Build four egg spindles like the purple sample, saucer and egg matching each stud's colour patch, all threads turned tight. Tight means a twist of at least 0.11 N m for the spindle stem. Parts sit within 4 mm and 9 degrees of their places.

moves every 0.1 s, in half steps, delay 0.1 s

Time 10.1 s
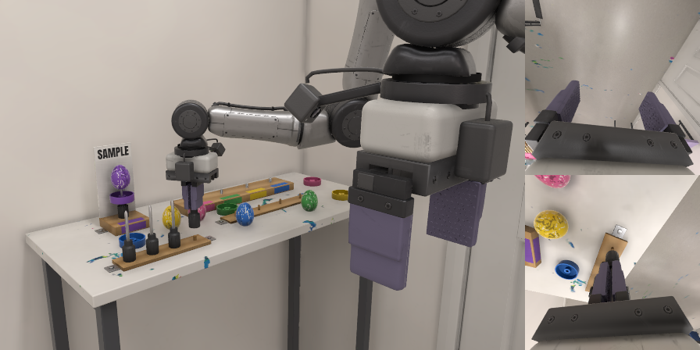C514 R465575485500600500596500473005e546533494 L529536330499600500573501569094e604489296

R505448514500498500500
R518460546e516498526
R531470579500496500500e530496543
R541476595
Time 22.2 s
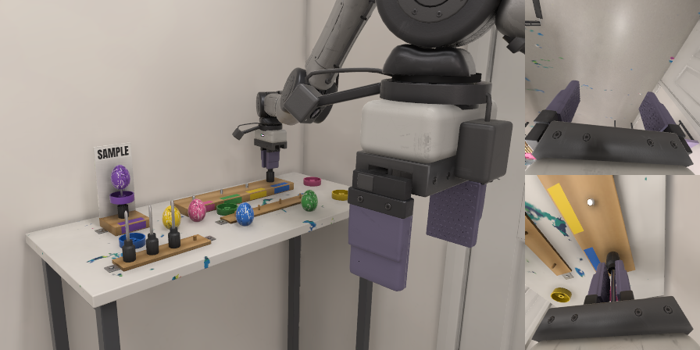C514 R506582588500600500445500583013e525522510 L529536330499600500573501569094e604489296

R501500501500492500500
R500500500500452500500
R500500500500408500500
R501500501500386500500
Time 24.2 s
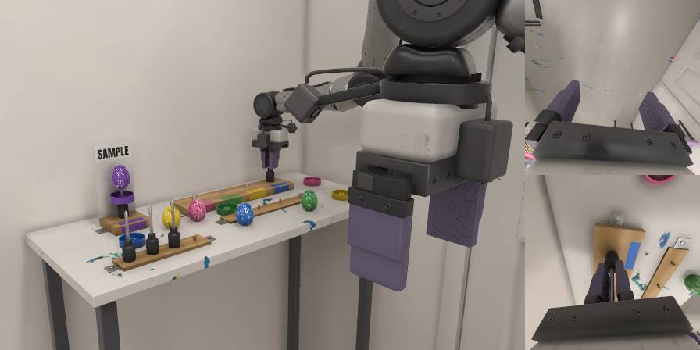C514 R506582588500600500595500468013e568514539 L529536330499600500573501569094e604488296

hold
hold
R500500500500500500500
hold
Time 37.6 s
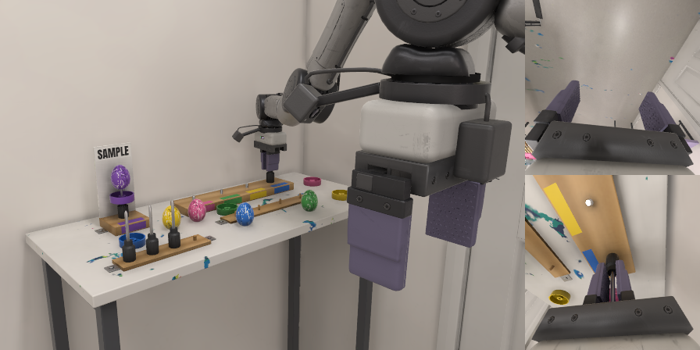C514 R506583589500600500445500583014e526523511 L529536330499600500573501569094e604489296

hold
hold
R499500496500496500500
R494490481500470500500
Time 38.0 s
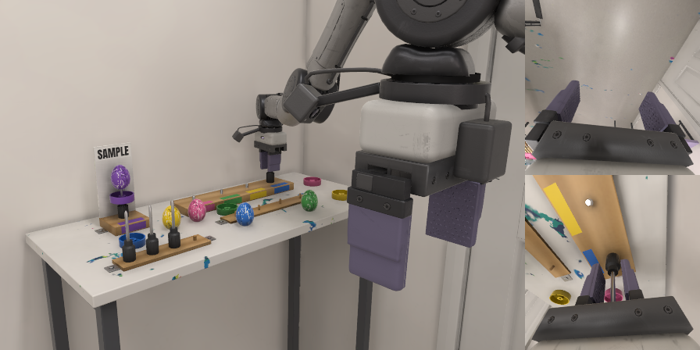C514 R506583589500600500445500584028e526523510 L529536330499600500573501569094e604489296

R483480464500440500500
R476478449500416500500
R472482439500402500500
R471486435500396500500
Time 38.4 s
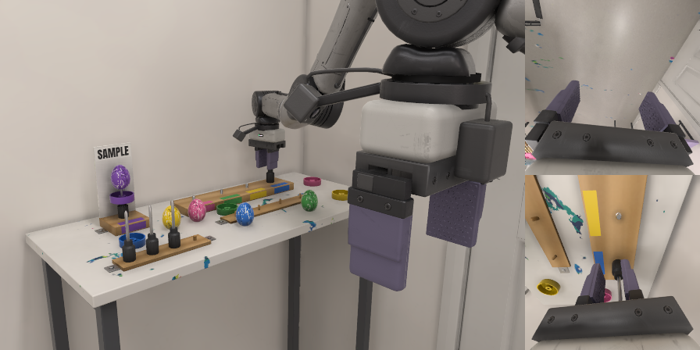C514 R503580582500600500417500556028e530526505 L529536330499600500573501569094e604489296

R469488433500394500500
R469488433500394500500
R469488433499394501500
R471488435497394500500
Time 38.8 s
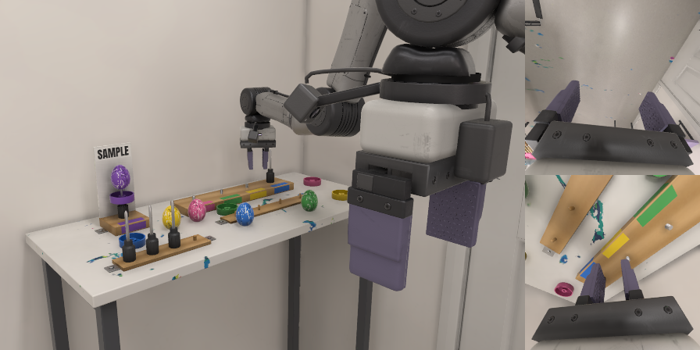C514 R496577567500600501402500481028e540531498 L529536330499600500573501569094e604489296

R471488435500394500500
R469490433500394500500
R469490433500394500500
R469490436500396500500e532498517
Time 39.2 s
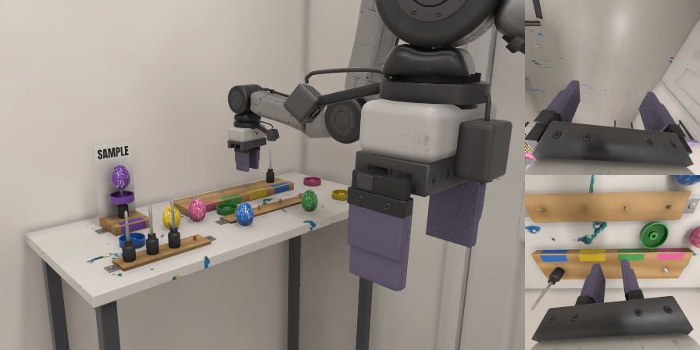C514 R490574553500600501445501416028e551532498 L529536330499600500573501569094e604489296

R469490436499396501500
R468490435497394500500
R471490435500394500500
R468490435500394500500
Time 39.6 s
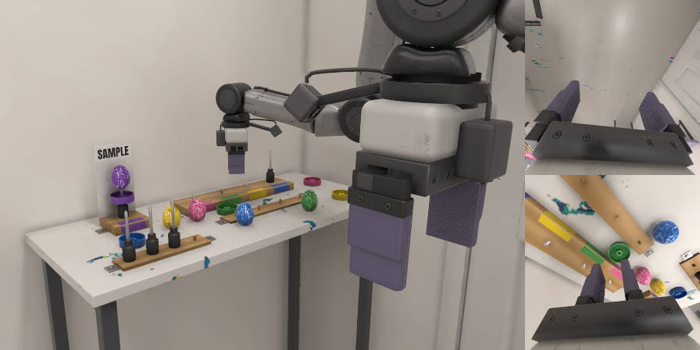C514 R482572536500600500531500405028e558531506 L529536330499600500573501569094e604489296

R468492432500400500500e497490538
R463490423499428501500
R459488413499460501500
R454488404500482500500
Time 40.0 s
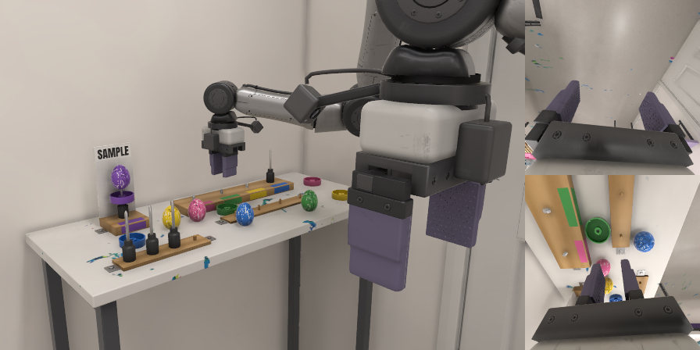C514 R476570523500600500579500438028e557530510 L529536330499600500573501569094e604489296

R454490401
R454490399
R454492399e452506438
R453494400e452502435
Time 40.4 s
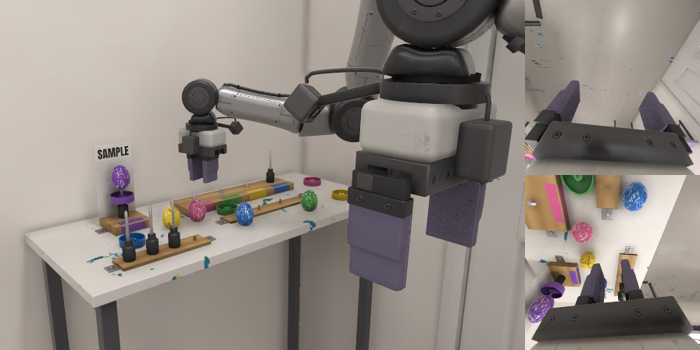C514 R465568499500600501583500445028e545532498 L529536330499600500573501569094e604489296

R454498401
R463504417
R472508436
R486506467
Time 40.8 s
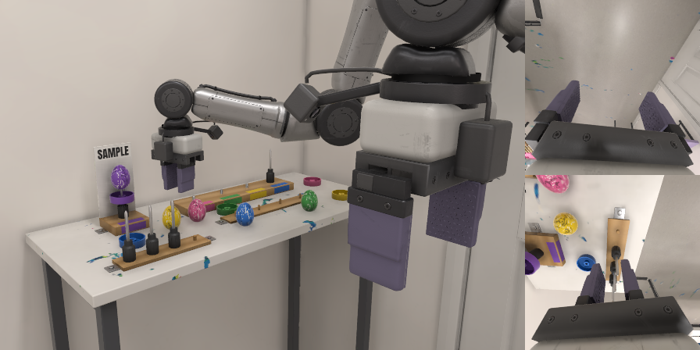C514 R457568481500600501583500444028e538531489 L529536330499600500573501569094e604489296

R495502488
hold
R500500503
hold
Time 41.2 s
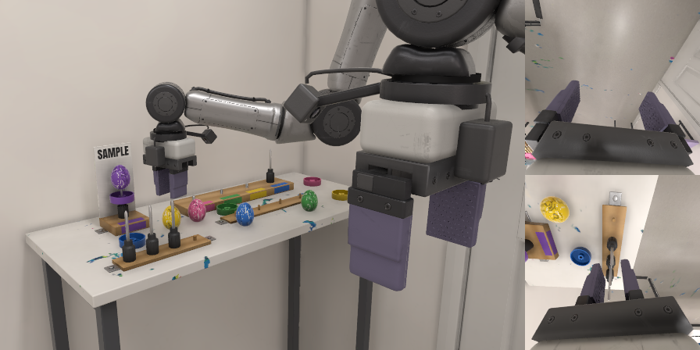C514 R455569476500600501583500444028e536531486 L529536330499600500573501569094e604489296

hold
hold
R500500503
hold
R501500501
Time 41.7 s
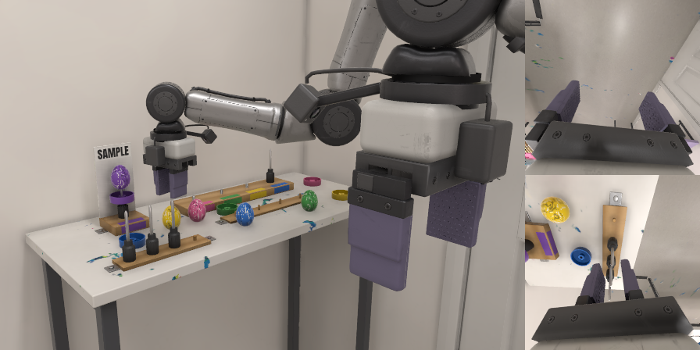C514 R455569477500600500583500444028e536531487 L529536330499600500573501569094e604489296

hold
hold
R500528500
R500554500
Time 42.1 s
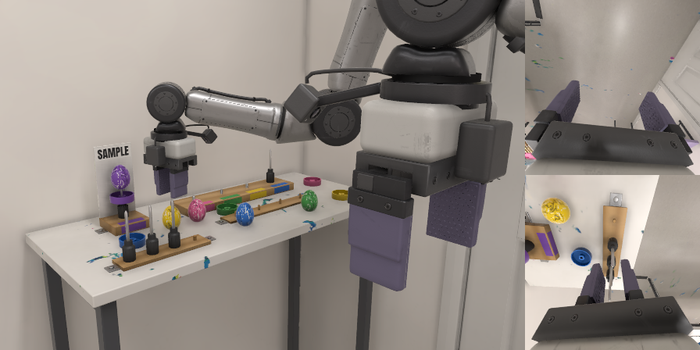C514 R455571477500600500583500444028e536531487 L529536330499600500573501569094e604489296

R503564500
R501560499500500500491
R500548500
R500536500
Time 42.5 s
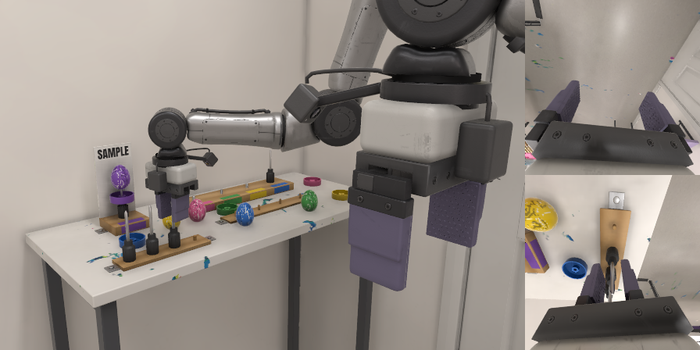C514 R455583477501600500583500444028e536531486 L529536330499600500573501569094e604489296

R500518500
hold
hold
R500500500500500500481
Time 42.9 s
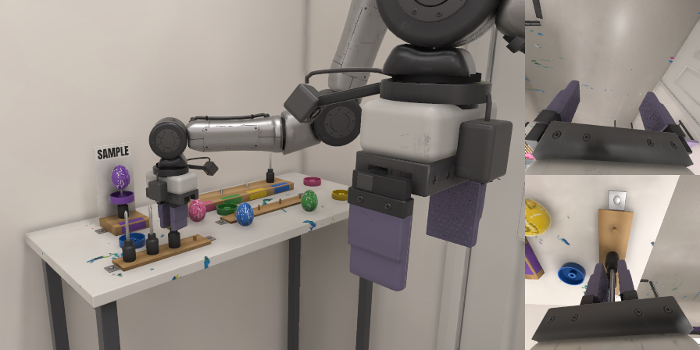C514 R455586477500600500583500444019e536531486 L529536330499600500573501569094e604489296

hold
hold
hold
hold
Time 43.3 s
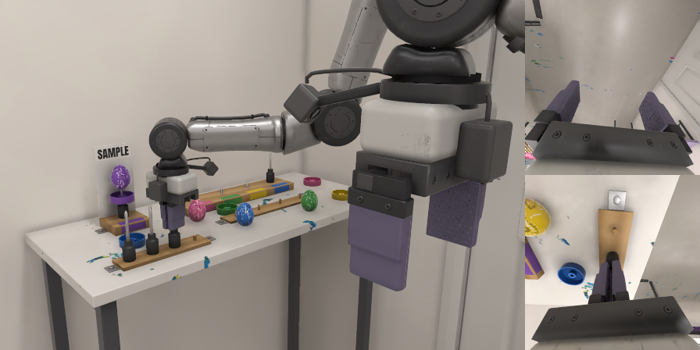C514 R455586477500600500583500444005e536531486 L529536330499600500573501569094e604489296

hold
hold
hold
R499500499
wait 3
R503478506499496501500
R508460517499492501500
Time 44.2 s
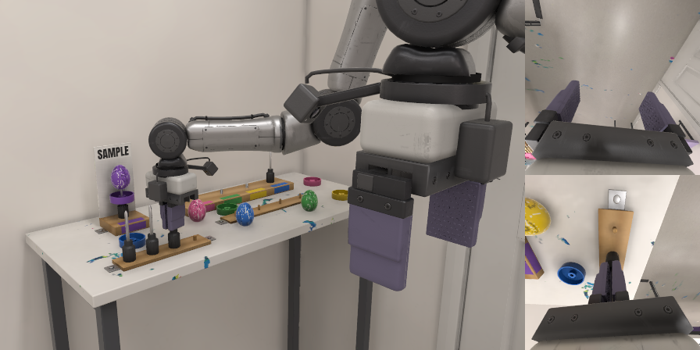C514 R455586477500600500583500444005e536531486 L529536330499600500573501569094e604489296

R517464552500490500500e521502532
R527476581501486499500e529502550
R535482598500484500500
R536484605500484500500
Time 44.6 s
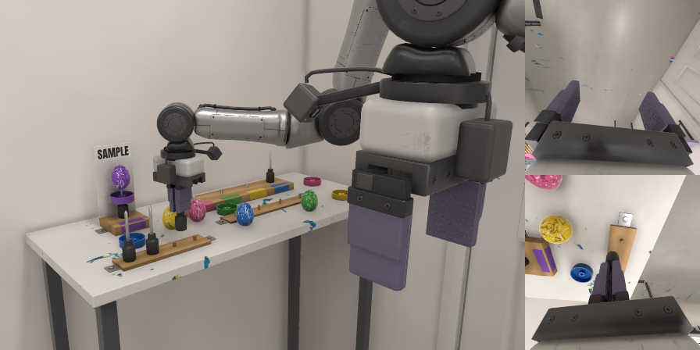C514 R460578489500600500588500453005e543531497 L529536330499600500573501569094e604489296

R536488605500484500500
R536488602500482500500
R537490604500482500500
R536490605500484500500e534480564
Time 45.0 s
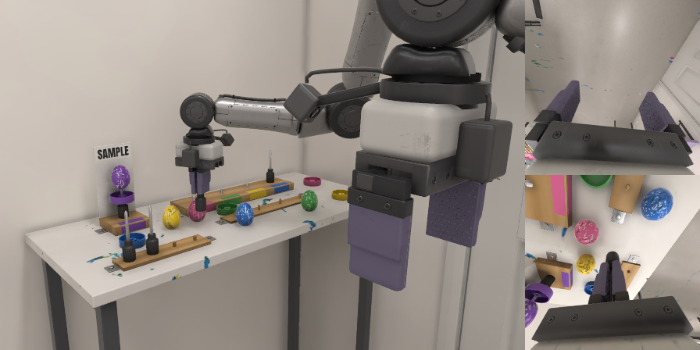C514 R468575512499600500593500464005e551528513 L529536330499600500573501569094e604489296

R536492605500484500500e531478558
R536494602501484499500e530476560
R537494604501484499500e530472560
R536494605500484500500e527470557
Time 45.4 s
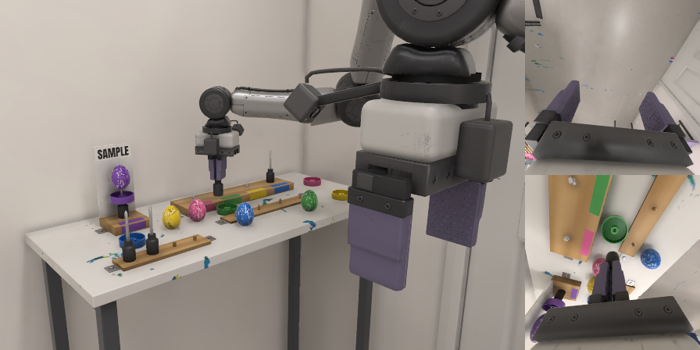C514 R475574532500600500597500475005e556524523 L529536330499600500573501569094e604489296

R536496605500484500500e524468554
R537498604500484500500e522468551
R536500602500484500500e519466548
R535504601500484500500e512468543
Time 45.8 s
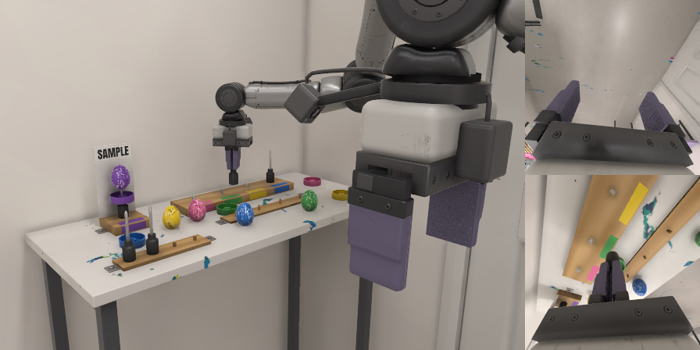C514 R484573557500600499599500488005e562516537 L529536330499600500573501569094e604489296

R528510585500486500500
R522514563503488500500
R513510532
R504502510500498500500
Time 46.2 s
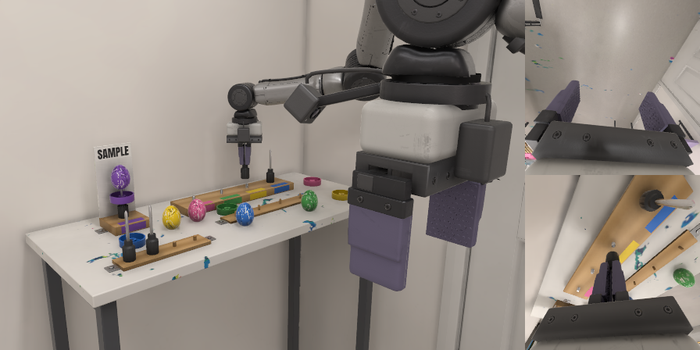C514 R489575574500600500600500498005e563511543 L529536330499600500573501569094e604489296

hold
R500500500
hold
R500506500
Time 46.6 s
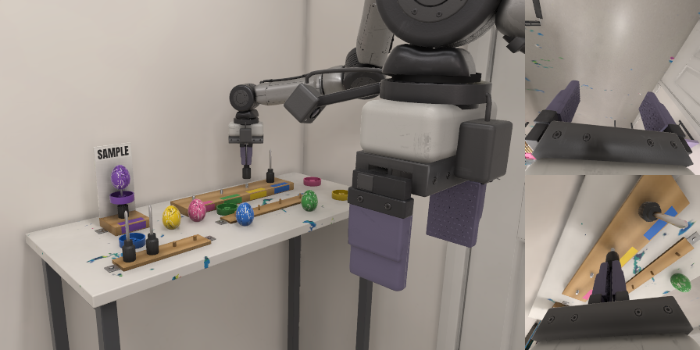C514 R489575574500600500600500498005e563511543 L529536330499600500573501569094e604489296

R500510500
R500512500
R500510497
R500510497
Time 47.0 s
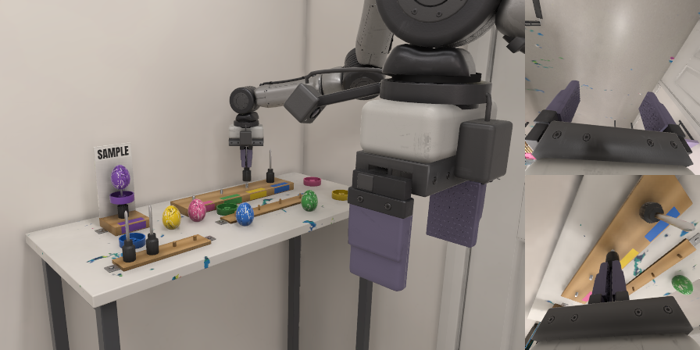C514 R489578574500600500600500498005e562512542 L529536330499600500573501569094e604489296

R500512500
R500512503
R499510501
R500510500
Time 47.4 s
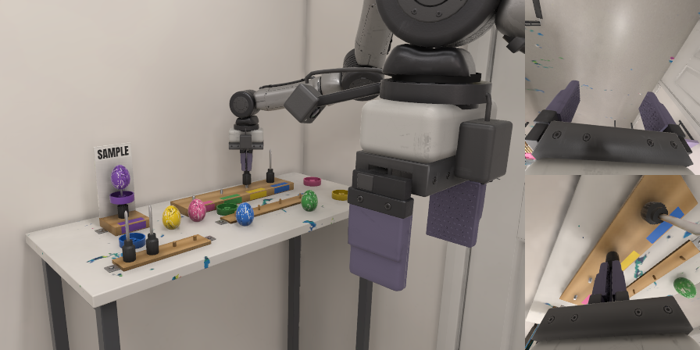C514 R489580574500600500600500498005e561512542 L529536330499600500573501569094e604489296

R501512499
R500512500
R500508500
R500500500
hold
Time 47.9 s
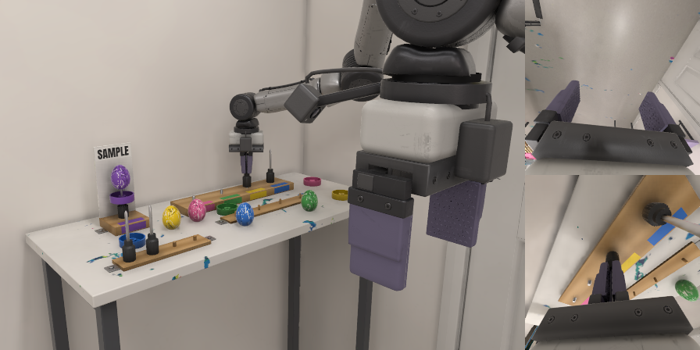C514 R489581574500600500600500498005e561513542 L529536330499600500573501569094e604489296

hold
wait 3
R500500500500550500500
R500500500500600500500
R499500499500618500500e484536452
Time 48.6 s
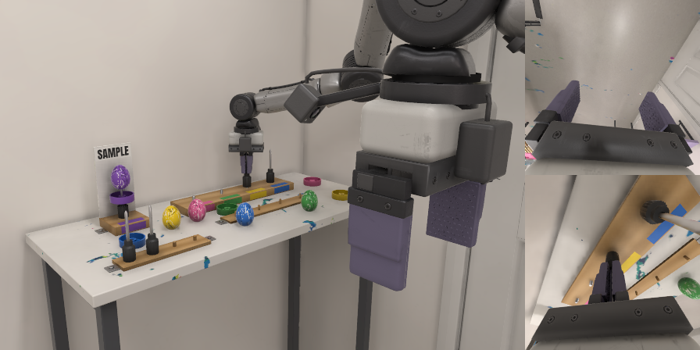C514 R489581574500600500596500474005e560515538 L529536330499600500573501569094e604489296

R499500499500618500500
R500500500500620500500
R499500501500620500500
R499500501500620500500e466526447
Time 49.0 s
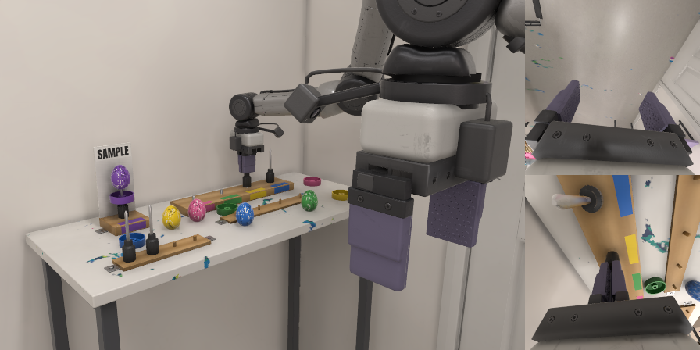C514 R490581574500600500540500408005e556522528 L529536330499600500573501569094e604489296

R499500501500618500500
R499500501500618500500
R499500501500620500500
R499500501500620500500
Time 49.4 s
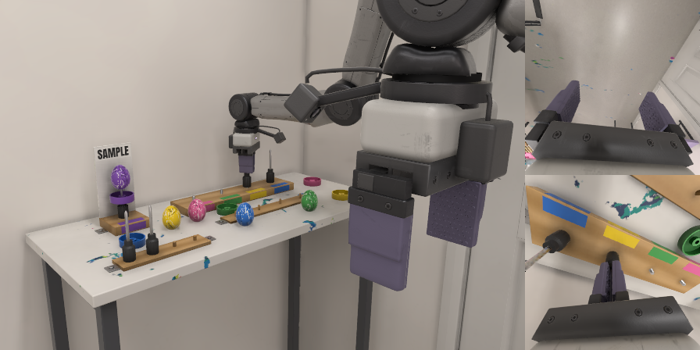C514 R490581574500600500455500411005e547526517 L529536330499600500573501569094e604489296

R499500501500618500500e447508451
R499500501500618500500
R499500501500620500500
R499500501500620500500
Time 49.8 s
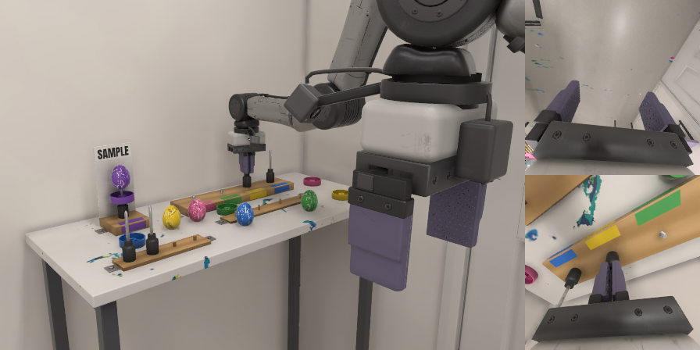C514 R490582574500600500405500469005e539527510 L529536330499600500573501569094e604489296

R499500501500620500500
R499500501500618500500
R499500501500612500510
R500500500500570500508
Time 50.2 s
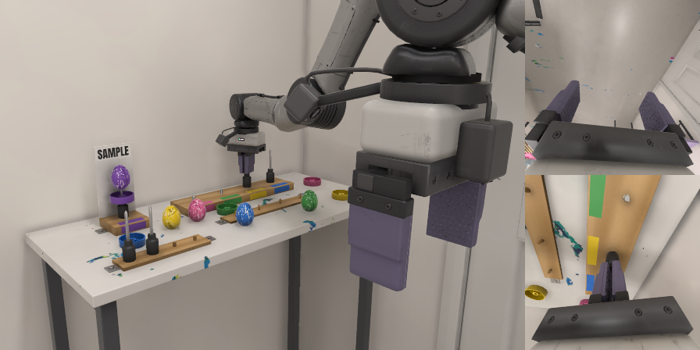C514 R489582574500600500422500563005e525525501 L529536330499600500573501569094e604489296

R500500500500524500500
R501500501500504500500 L500500500
R499500501500492500500
R499500501500450500500
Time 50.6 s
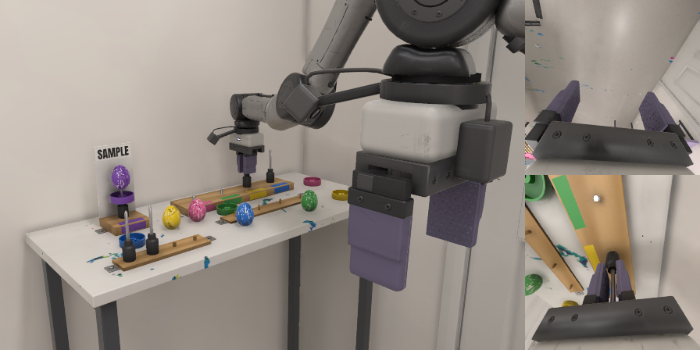C514 R490582574500600500437500577013e523524501 L529536330499600500573501569094e604489296

R500500500500406500500
R503500500500384500500
R500500500499380501500
R500500500499380501500
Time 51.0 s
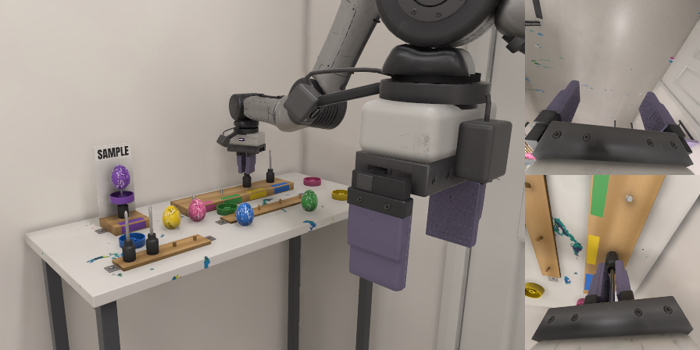C514 R489582574500600500402500519013e534527506 L529536330499600500573501569094e604489296

R501500501500382500500 L500500500
R501500501501382501500
R499500501499380501500
R500500500499380501500
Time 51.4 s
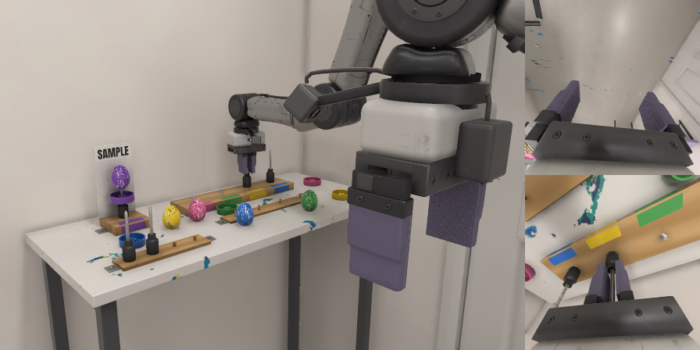C514 R489582574500600501416500445013e543527512 L529536330499600500573501569094e604489296

R500498500500382500500
R500500500500382500500
R499500501499382501500e533480546
R501500501499382501500
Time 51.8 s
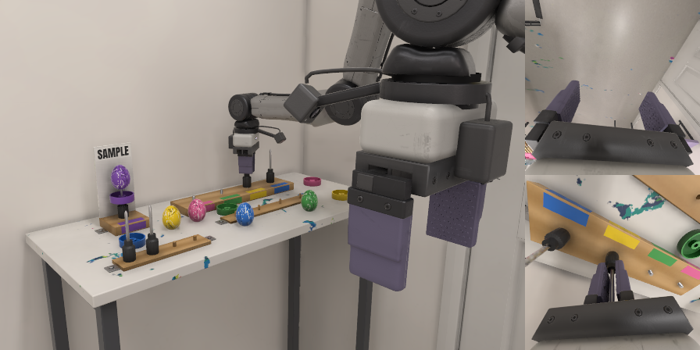C514 R489582574500600500491500400013e552524523 L529536330499600500573501569094e604489296

R500498500500382500500
R500500500500382500500
R499500501500380500500e519470545
R500500500500380500500
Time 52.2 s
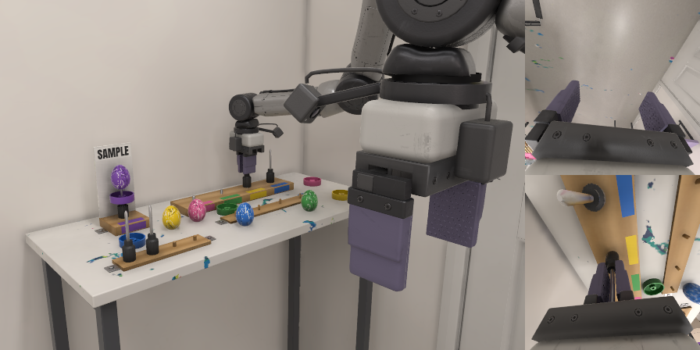C514 R489582574500600500579500438013e559517536 L529536330499600500573501569094e604489296

R500498500499390501487
R501498501499430501500
R500500500500476500500
R500502497500496500500
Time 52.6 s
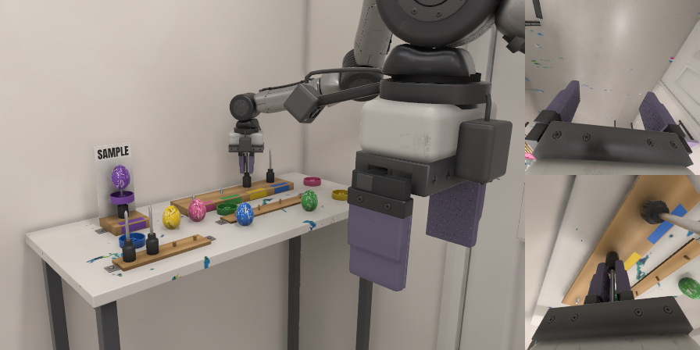C514 R490581574500600500600500498007e561512542 L529536330499600500573501569094e604489296

hold
hold
R500502497500510500500
R499502499500550500500e494518476
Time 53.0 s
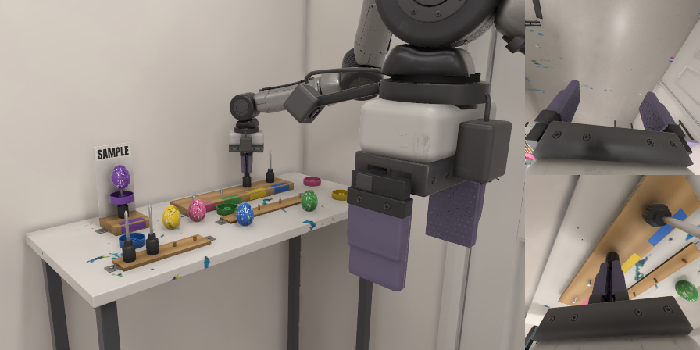C514 R489582574500600500600500498005e561512542 L529536330499600500573501569094e604489296

R499502499500594500500
R499502499500616500500
R499502499500620500500
R499502499500622500500e476534446
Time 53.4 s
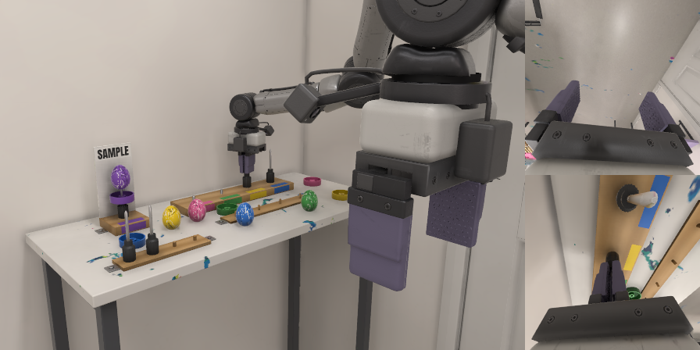C514 R490582574500600500576500435005e558519533 L529536330499600500573501569094e604489296

R499502499500622500500
R497502500500620500500
R497502500500620500500
R497502500500622500500e457520447
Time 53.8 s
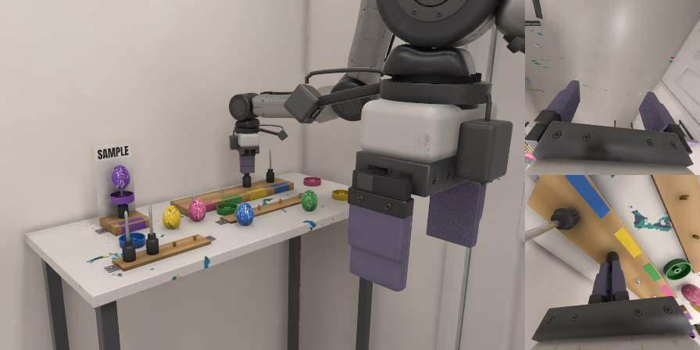C514 R490582574500600500509500400005e554523525 L529536330499600500573501569094e604489296

R497502500500622500500
R496502501500620500500
R497502503500620500500
R497502503500622500500
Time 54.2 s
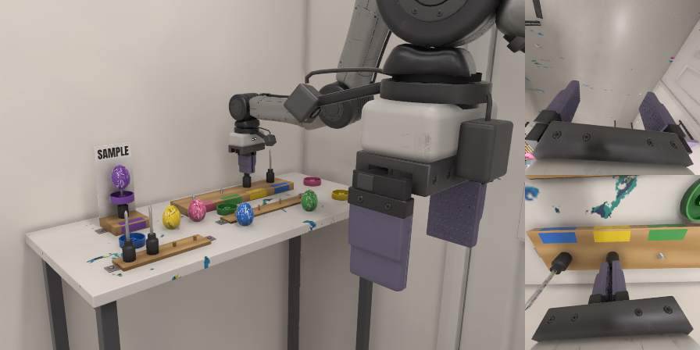C514 R490582574500600500421500438005e543527512 L529536330499600500573501569094e604489296

R497502503501622501500
R498502504501622501500
R500502503500622500500
R500502503500622500500
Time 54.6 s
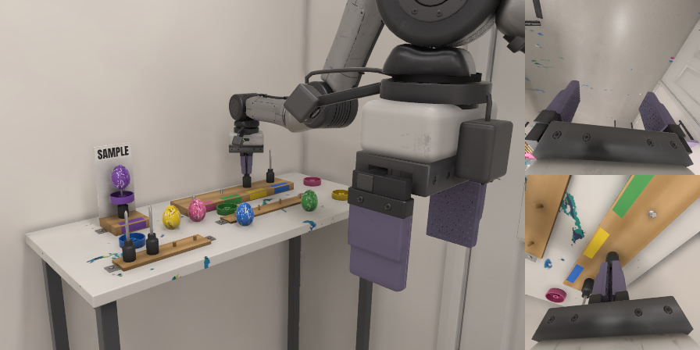C514 R489582574500600500403500523005e531526504 L529536329499600500573501569094e604489296

R500502503500612500510
R500502503500572500508
R501502501500528500500
hold
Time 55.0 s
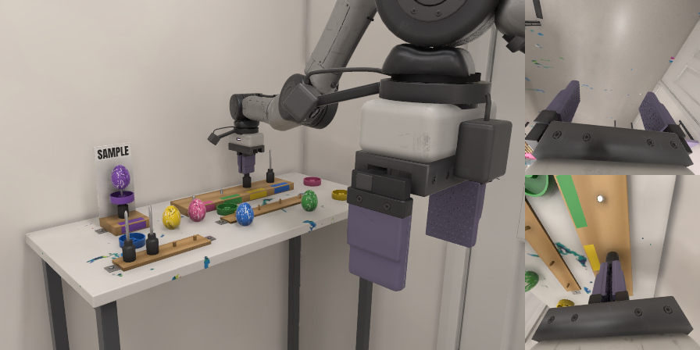C514 R489582574500600500436500577010e524525501 L529536330499600500573501569094e604489296

R500500500500492500500
R500500500500450500500
R501500501500406500500
R503500500500386500500
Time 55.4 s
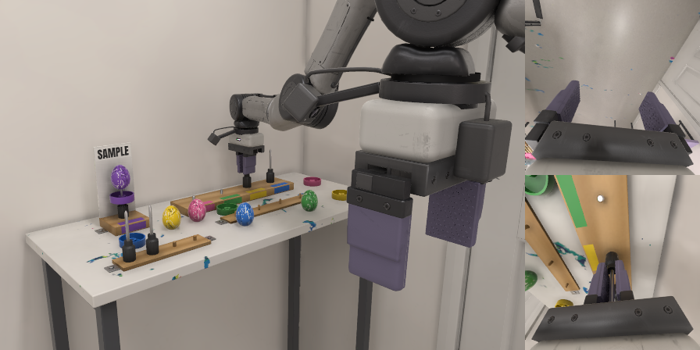C514 R489582574500600500419500559013e529526503 L529536330499600500573501569094e604489296

R500500500500382500500
R500500500500380500500
R500500500499380501500
R500500500499382501500e545498538
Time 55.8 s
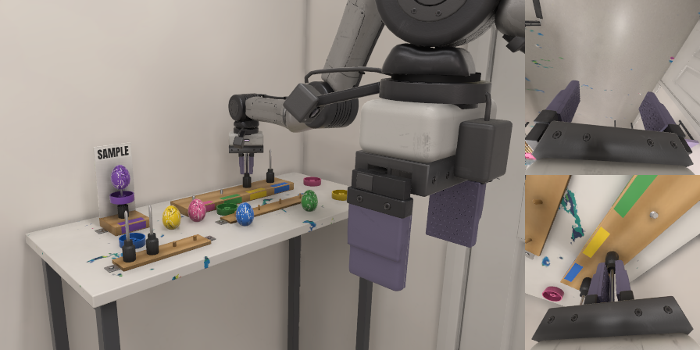C514 R489582574500600500403501475013e541527511 L529536330499600500573501569094e604489296

R499498501500382500500
R500500500500382500500
R501500501499380501500
R501500501499380501500
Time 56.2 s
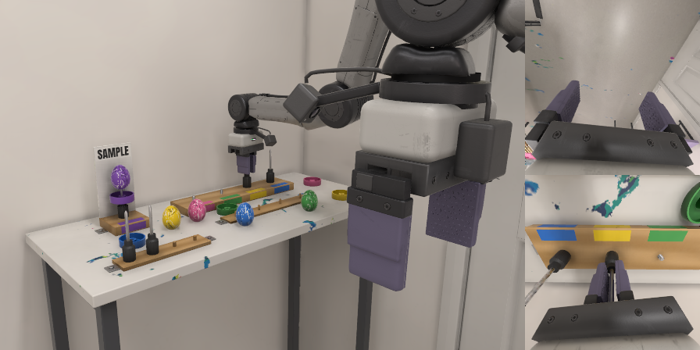C514 R489582574500600500458500409013e550525520 L529536330499600500573501569094e604489296

R499498501500382500500
R500500500500382500500e529478544
R500500500499380501500
R500500500499380501500
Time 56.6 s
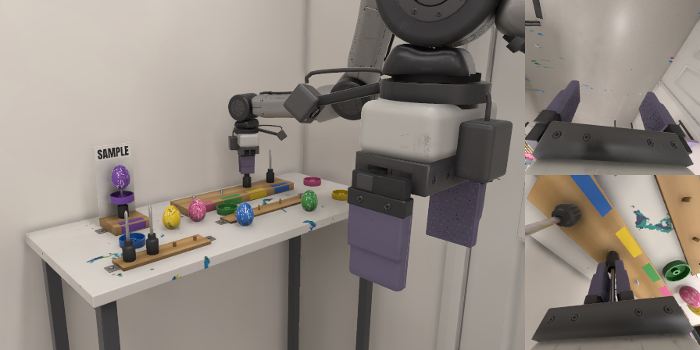C514 R489582574500600500545500411013e557520531 L529536330499600500573501569094e604489296

R500498500500382500500
R500500500500382500500e515470543
R500500500500390500487
R500500500499430501500
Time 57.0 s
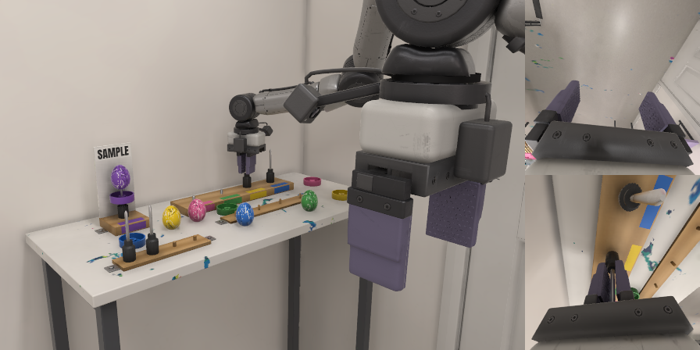C514 R490582574501600500597499478013e561513541 L529536330499600500573501569094e604489296

R500498500499474501500
R500500500
hold
hold
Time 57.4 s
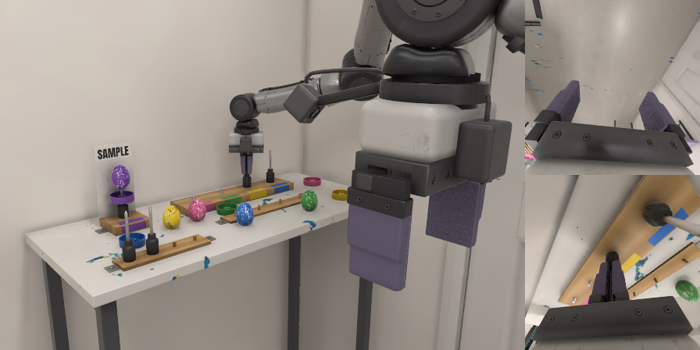C514 R489582574500600500600500499005e561512542 L529536330499600500573501569094e604489296

hold
hold
R500500500500550500500
R500500500500600500500e489532461
R499500499500618500500
